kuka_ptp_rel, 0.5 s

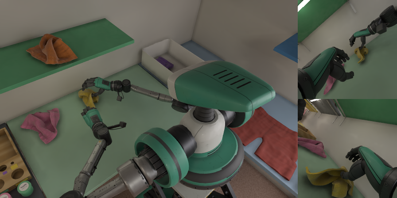R joints 55 -1 -38 50 106 -22 -80, 702 123 87, 48 58 -66, 43 50 76, 52, tips 15 14 124, 21 80 125, 4 81 125, -12 79 122, -28 81 109. L joints 32 75 -51 132 -12 -43 86, 514 204 100, 56 -11 -82, -81 13 -57, 44, tips 15 -17 124, 21 -76 126, 4 -76 126, -13 -76 122, -28 -78 109. Torso joints 214. Base. Camera -160 515 1015, 48 -50 -72, -65 -76 9

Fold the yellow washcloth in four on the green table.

R: PTP_REL {A1 2.08, A2 -0.81, A3 1.96, A4 -5.63, A5 7.03, A6 -3.02, A7 -8.17}
R: GRIP(51.6)
R: SET_thumb({thumb_x 0.2, thumb_y -0.7, thumb_z 0.0})
R: SET_ring({ring_x 0.0, ring_y 0.9, ring_z -0.1})
R: SET_little({little_x -0.2, little_y 1.2, little_z -0.2})
L: GRIP(44.5)
